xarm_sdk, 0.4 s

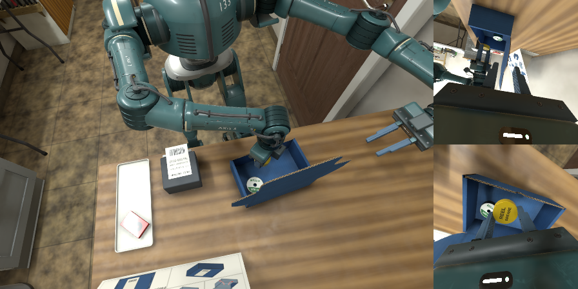R 477 54 908, 0 0 -100, -51 86 0, 48. L 579 314 1005, 0 -86 -51, 100 0 0, 31. Base. Camera 691 -132 1544, -44 9 -90, 32 94 -6
right.set_servo_cartesian([476.5, 53.8, 908.1, 179.9, 0.3, -149.5])
right.set_gripper_position(368)
left.set_servo_cartesian([578.9, 313.6, 1005.1, -179.4, 59.0, 90.4])
left.set_gripper_position(242)
base.move(0.0, 0.0, 0.0)

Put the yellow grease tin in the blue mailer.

right.set_servo_cartesian([480.6, 67.6, 836.4, 180.1, 0.0, -149.8])
right.set_gripper_position(294)
left.set_servo_cartesian([578.9, 313.3, 1005.7, -179.5, 59.1, 90.3])
base.move(0.1, 0.0, 0.0)
